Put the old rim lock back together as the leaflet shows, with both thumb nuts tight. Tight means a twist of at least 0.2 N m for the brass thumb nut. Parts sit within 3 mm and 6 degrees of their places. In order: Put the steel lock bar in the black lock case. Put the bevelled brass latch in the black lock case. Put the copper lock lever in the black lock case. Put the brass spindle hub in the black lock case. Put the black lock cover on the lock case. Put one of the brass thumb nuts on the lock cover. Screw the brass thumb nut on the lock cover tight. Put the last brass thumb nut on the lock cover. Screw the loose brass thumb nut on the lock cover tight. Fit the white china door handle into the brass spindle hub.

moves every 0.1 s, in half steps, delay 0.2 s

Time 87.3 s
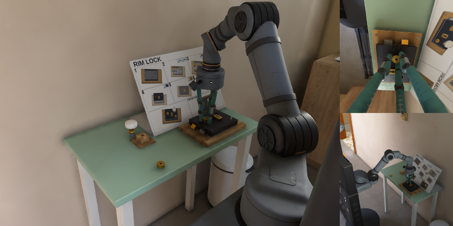C528 R540625474500600500402500518025e556527423

R498500500500608502500
R498500500500608500500
R498500500500608500500
R498500500500608502500
R498500500500610502500e502498500
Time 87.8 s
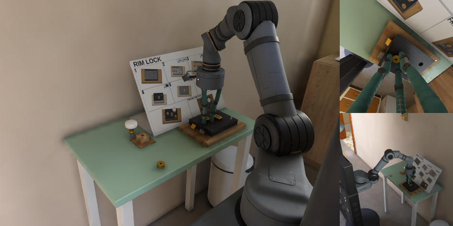C528 R540625474500600500466500594025e555526423

R498500500500610500500
R498500500500608500500
R498500500500608502500
R498500500500608502500
R498500500500604500500
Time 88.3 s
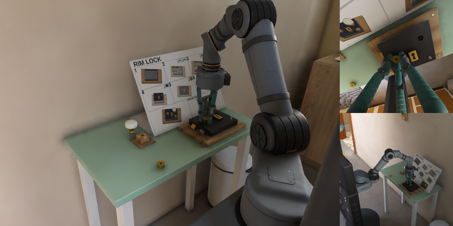C528 R540625474500600500563500577025e554525423

R498500500500594500510
R500500500500562502509
R500500500500526500500
R502500500500506500500e506504500
hold
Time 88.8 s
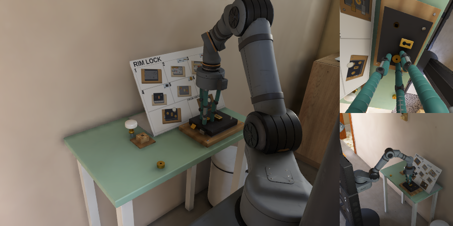C528 R540625474500600500599500510034e552524423

hold
R500500500
hold
hold
R500500500500456500500
R500500500500410500500
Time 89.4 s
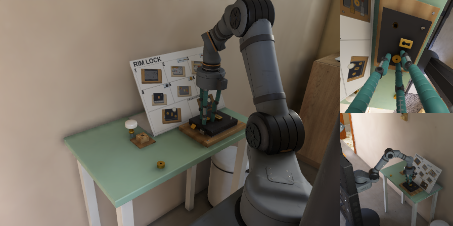C528 R540625474500600500600500510034e553525423

R500500500500396498500
R500500500500396500500
R500500500500394500500
R500500500502394500500
R500500500502394500500
